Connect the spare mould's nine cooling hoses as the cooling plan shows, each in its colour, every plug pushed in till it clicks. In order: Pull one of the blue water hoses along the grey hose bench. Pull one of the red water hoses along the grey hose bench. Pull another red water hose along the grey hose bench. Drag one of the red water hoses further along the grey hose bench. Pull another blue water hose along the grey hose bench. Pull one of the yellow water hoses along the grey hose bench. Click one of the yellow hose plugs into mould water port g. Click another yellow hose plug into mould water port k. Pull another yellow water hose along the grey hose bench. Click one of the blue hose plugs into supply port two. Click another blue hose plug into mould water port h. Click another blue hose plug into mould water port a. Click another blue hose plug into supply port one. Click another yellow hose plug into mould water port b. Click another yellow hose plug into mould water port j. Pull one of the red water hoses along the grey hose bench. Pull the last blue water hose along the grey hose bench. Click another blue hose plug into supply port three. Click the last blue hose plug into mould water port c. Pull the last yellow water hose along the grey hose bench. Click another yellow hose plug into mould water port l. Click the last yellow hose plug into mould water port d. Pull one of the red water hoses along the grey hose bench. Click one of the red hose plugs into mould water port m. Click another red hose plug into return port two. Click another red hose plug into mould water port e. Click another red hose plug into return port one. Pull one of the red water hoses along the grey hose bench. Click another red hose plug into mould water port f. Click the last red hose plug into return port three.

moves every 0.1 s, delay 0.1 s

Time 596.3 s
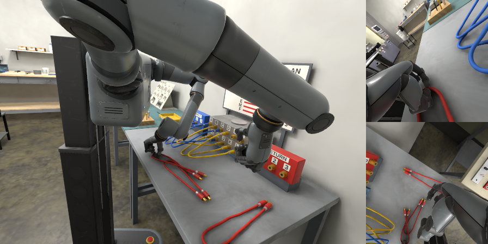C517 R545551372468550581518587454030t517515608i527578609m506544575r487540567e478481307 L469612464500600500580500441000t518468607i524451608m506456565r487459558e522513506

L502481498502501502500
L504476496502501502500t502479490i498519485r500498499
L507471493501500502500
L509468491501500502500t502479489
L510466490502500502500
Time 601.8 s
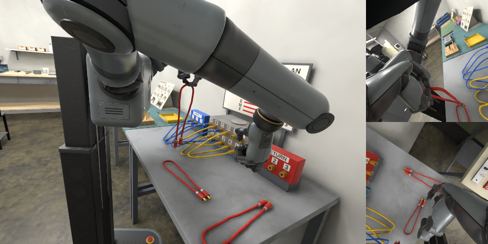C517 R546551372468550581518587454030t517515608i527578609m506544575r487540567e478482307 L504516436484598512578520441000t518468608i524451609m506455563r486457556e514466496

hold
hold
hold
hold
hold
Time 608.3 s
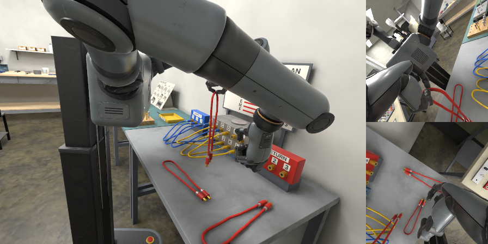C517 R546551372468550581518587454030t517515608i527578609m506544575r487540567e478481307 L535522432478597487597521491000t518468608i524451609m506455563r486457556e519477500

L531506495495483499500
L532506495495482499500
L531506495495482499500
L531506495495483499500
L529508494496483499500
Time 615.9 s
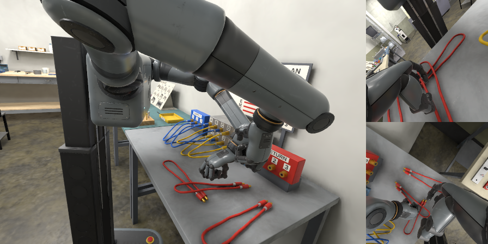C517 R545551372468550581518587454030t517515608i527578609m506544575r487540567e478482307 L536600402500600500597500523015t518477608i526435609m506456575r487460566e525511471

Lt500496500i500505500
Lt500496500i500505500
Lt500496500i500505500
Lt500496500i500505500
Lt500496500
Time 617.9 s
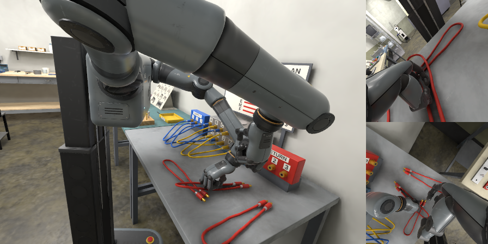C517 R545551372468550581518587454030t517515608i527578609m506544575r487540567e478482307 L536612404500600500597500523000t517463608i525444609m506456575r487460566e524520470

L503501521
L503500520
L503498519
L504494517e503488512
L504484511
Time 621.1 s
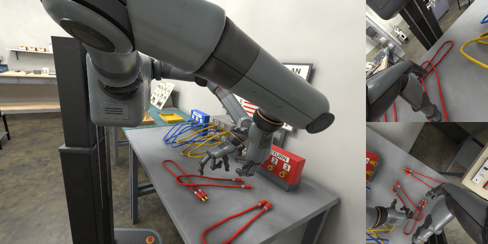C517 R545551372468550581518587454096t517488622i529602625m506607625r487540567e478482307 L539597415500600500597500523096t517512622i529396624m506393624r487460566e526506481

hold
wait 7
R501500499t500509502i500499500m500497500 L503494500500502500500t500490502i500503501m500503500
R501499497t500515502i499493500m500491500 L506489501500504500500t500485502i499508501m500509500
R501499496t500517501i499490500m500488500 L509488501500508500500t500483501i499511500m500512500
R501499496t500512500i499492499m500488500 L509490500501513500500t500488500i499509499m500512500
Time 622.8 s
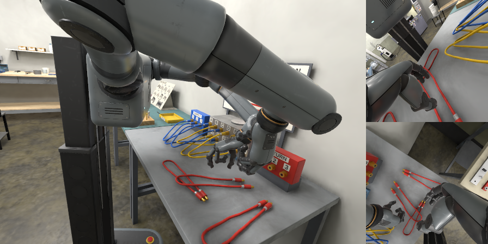C517 R547551370468550581518587454052t517514624i527582625m506582624r487540567e478482307 L546590416499600501599502483052t517486624i527416625m506417625r487460566e525506469

R501500499t500501500m500497500r500500499 L507498501501517500500t500499500i500504500m500504500r500500501
R501499499t500507499i499492500m500492500 L507498500501518500500t500496500i500506500m500506500r500500499
R500499498t499492501i500498500m500497501r500500502 L506499500501518500500t499508501r500500501
R500500498 L506499500501517500500
R500500499 L506499500501517500500
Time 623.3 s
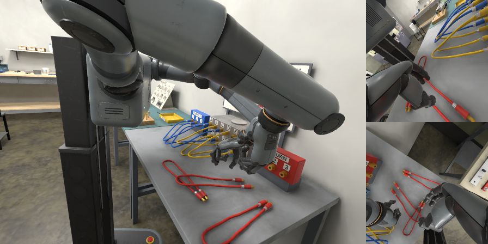C517 R547551369468550581518587454044t517517624i526578625m506578625r487540567e478482307 L550590416498600503587503452045t517483624i526421625m506421624r487460566e523507461

R500499499t500497500 L506500501501518499500
R501499499 L506500501501518499500
L506500500501518500500
R500500499 L507500500501518500500
L507500501501517499500e499502496
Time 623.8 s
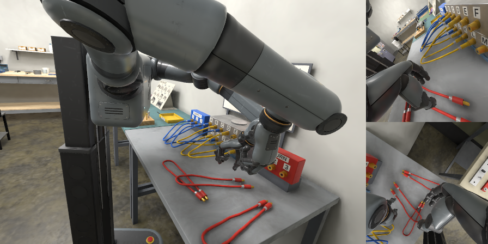C517 R548551368468550581518587454048t517514624i526578625m506579625r487540567e478482307 L554590417500600504566504425047t517485624i526421625m506421624r487460567e521506455

R501499499 L506501501501517499500e500504500
R501499499 L506502501501517500500e499502499
R501500499e500500500 L506502500501518500500e499499499
R501499498 L507502500500518499500e501498500
R501499498 L507502501500517499500e502498501
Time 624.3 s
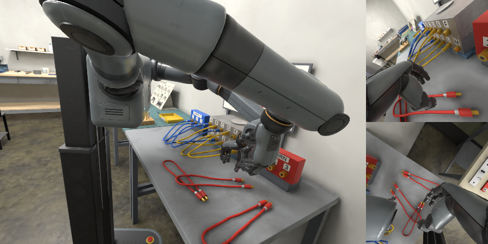C517 R548550368468550581518587454048t517514624i526578625m506579625r487540567e478481307 L558590417502600505537504407047t517485624i526421625m506421624r487460567e521507454

R500500498 L507504501501517499500e500498501
R501499498 L508504501501517499500
R501499498 L508507500501517499500
R501499497 L509509500500515499500
R501499496 L508510500500511500500
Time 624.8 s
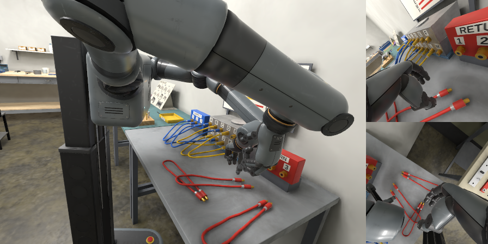C517 R549550366468550581518587454048t517514624i526578625m506579625r487540567e478481307 L562594417505600505506505400047t517485624i526421625m506421624r487460567e521506454

R502499497 L508510501500505500500e500512502
L504506501500502500500
L501502501
hold
R499500499
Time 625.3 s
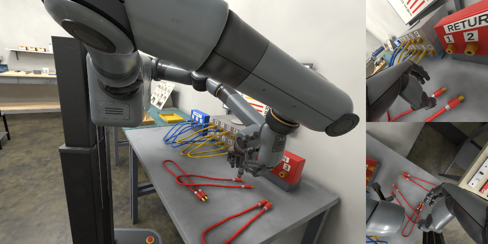C517 R549550365468550581518587454048t517514624i526578625m506579625r487540567e478482307 L564597418505600505500505400047t517485624i526421625m506421624r487460567e521509455

L500501500t500497500i500503500m500503500
L501509501t500495500i500505500m500505500
L502517502500501500500e498515501
L501521501500502500500t500495500i500505500m500505500e498523501
L500521501t500495500i500505500m500505500e497523499
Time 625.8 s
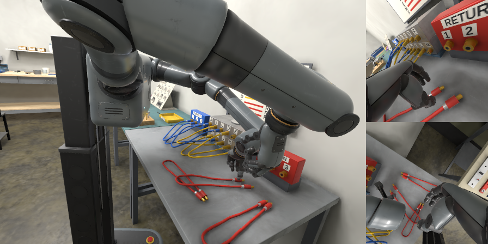C517 R549550365468550581518587454048t517514624i526578625m506579625r487540567e478482307 L565603418504600505499505400037t517480624i526426625m506426624r487460567e520515455

L500519500t500497499i500501500m500501500e495519499
L500514500t501487497i499506499m500506499r500500498
L499508500t500497500i500502500m500502500r500500501
Lt501489498i500506499m500505499r500500498
R502500502 L501505503t501484496i499508498m500507498r500500497
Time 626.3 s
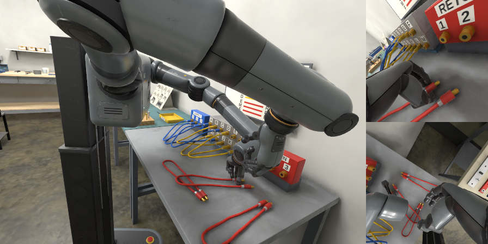C517 R549550365469550581519587454048t517514624i526578625m506579625r487540567e478482307 L565608418505600504499504400024t517472623i525432624m506432624r487460566e519520454

Lt499504501i500499500m500499500r500500501
R501500501 L501505503501500500500t499505502i500499501m500500501r500500502
R500500500 Lt500509503i500496501m500502502
Lm500503501
L499505499m500504500
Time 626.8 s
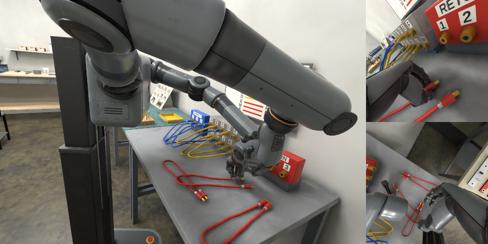C517 R549549366468550581519587454048t517514624i526578625m506579625r487540567e478482307 L565608419506600505499505400018t517468622i525432624m506436624r487460566e519520454

R502501499 Lm500505500
hold
Lm500502500
R501500499 Lt501492498i500506499m500504498r500500499
Lt502480493i499512497m500510495r500500497
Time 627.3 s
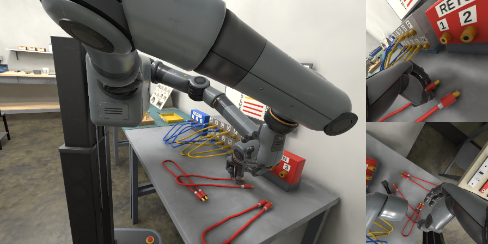C517 R549549366468550581519587454048t517514624i526578625m506579625r487540567e478482307 L565608419506600505499505400015t517467622i525432624m506439624r487460566e519520454

R501501499 Lt503471487i499516495m500514493
Lt503473488r500500497
R501500501 Li499513496m500515493r500500497e499506501
R501500502 L500504502
Lr500500497
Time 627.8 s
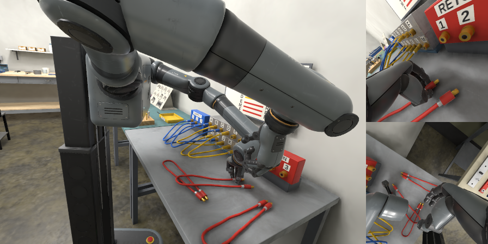C517 R549550365468550581519587454048t517514624i526578625m506579625r487540567e478482307 L565608418505600505499505400009t518464621i525436624m506440623r487460562e519521454

Lt503473488i499514495m500516493r500500497e499505503
L500499502500500499500
L499492502500500497500t503472488r500499498
L499481501500500494500
L499473500500500492500
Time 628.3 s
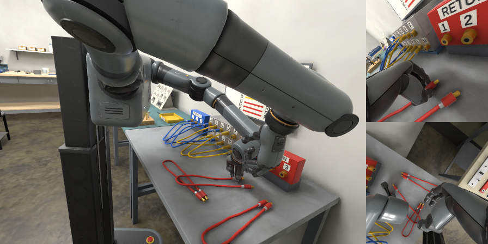C517 R549550365468550581518587454048t517514624i526578625m506579625r487540567e478482307 L565604419510599505499505400009t517464622i525436624m506440624r487459558e521518458

L499476500499500493500t504471487i499515495m500517492r500499499
L498484500499500496500
R500500500 L499492500500500498500
hold
hold
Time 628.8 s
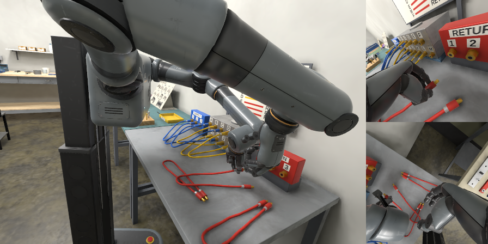C517 R549550365468550581518587454048t517514624i526578625m506579625r487540567e478482307 L565597418518598504499505400009t518463622i525436624m506440625r487458557e523512461

hold
R501503503497501499500 L500497500500500499500
R504507507494502498500 L500493502500500498500
R508514511490503497500 L499486508498499495500
R510520513486505496500 L499481515495498493500
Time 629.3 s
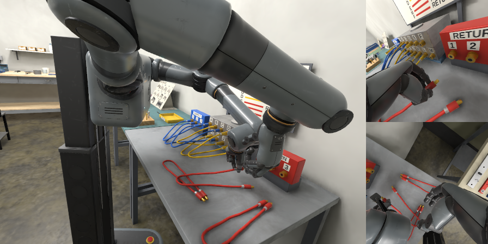C517 R551554368472557577520582446048t517514624i526578625m506579625r487540567e481481308 L564593420522597504500504400009t518463622i525436624m506440625r487458557e524509464

R512524512484505495500 L500479526490497494500
R512525510484505496500 L500479535486495495500
R512524509485505496500 L499482537484493496500
R511521509486505496500 L499486535483493497500
R510518510486504497500 L498491532483493499500
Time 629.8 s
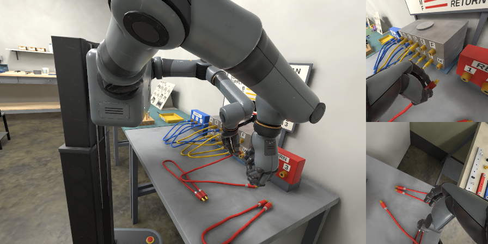C517 R558567373485579560520562424048t517514624i526578625m506579625r487540567e494478315 L564583436534592482509478403009t518463622i525436624m506440625r487458557e525498493

R510516513487504498500 L498494528484492500500
R510515517488504498500 L499496524484492502500
R510514519488504498500 L499499521483492504500
R510513522488504498500 L498501518483492505500
R510512526488504498500e533497539 L497503516484492505500
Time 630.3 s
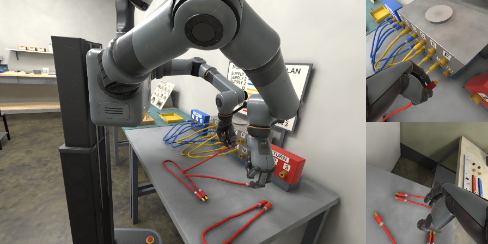C517 R563576382493591541516542410048t517514624i526578625m506579625r487540567e511476330 L562581448537584459524449417009t517463622i525436624m506440625r487458557e516498518

R510513529487504498500e534499546 L496506514484492504500
R510514533486504499500e534505552 L495508513485491504500
R510516536484505499500 L494510511487491503500
R511519537483506499500 L493512508489492501500
R509521534483505499500 L493513506493494501500
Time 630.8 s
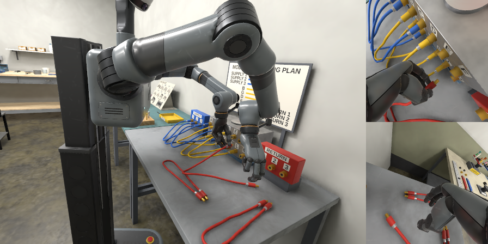C517 R568585400498599514508514401048t517514624i526578625m506579625r487540567e527481361 L559586454541572445538431439009t517463622i525436624m506440625r487458557e507503532

R507521528484504499500 L494511505496497502500
R504517518488504499500 L495508502498499502500
R502511509493502499500 L498504501499500501500
R501505502497501499500
L499500499
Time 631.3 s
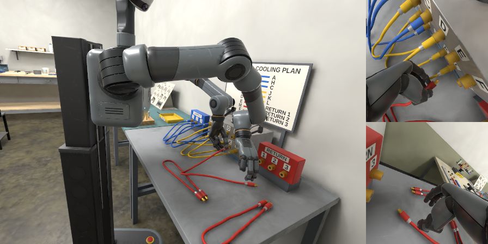C517 R570593408500600495502495400048t517514624i526578625m506579625r487540567e531492380 L558590455542571443542429443009t517463622i525436624m506440625r487458557e505505534

R500500500
hold
Rt500501500i500499500m500499500
R502502501501501500500t500507500i499493500m500493500
R505506503502504499500t500512500i499489500m500489500 L500499501
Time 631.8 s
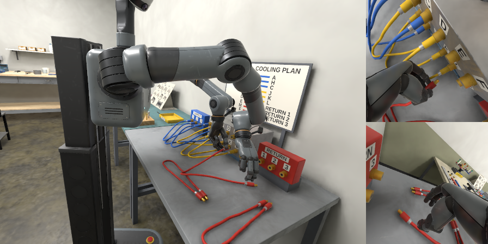C517 R571593408500600495501495400044t517516624i526577625m506577625r487540567e531492380 L557590455542571443541429443009t517463622i525436624m506440625r487458557e505505534

R510512505504508497500t501510499i500495499m500496499r500500499
R515518508506511496500t500501500i500498500m500498500r500500499 L500500500
R514521508505511496500t500502500i500498500m500497500r500499500
R509521505504507497500t500509498i499494499m500494499r500500499
R504518503502503498500t502523493i499487497m500488496r500500497
